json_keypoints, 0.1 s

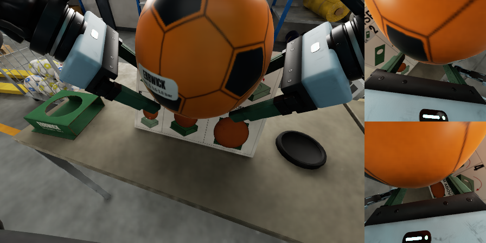R 449 -85 1047, 34 59 -74, 93 -33 16, 98. L 448 97 1053, 34 -59 -73, -93 -33 -16, 98. Base. Camera 225 9 1203, 67 7 -74, 11 -99 0
{"right": {"points": [408.4, -155.4, 1135.0, 394.1, -65.2, 1037.1, 504.0, -104.6, 1056.3]}, "left": {"points": [407.9, 168.7, 1140.8, 393.4, 78.0, 1043.5, 503.4, 116.9, 1062.7]}, "base": [0.0, 0.0, 0.000]}

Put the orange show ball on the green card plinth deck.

{"right": {"points": [409.3, -155.4, 1134.7, 394.7, -65.5, 1036.8, 504.7, -103.7, 1056.4]}, "left": {"points": [408.1, 167.5, 1140.7, 393.7, 76.4, 1043.7, 503.6, 115.3, 1062.9]}, "base": [0.7, 1.5, 0.005]}
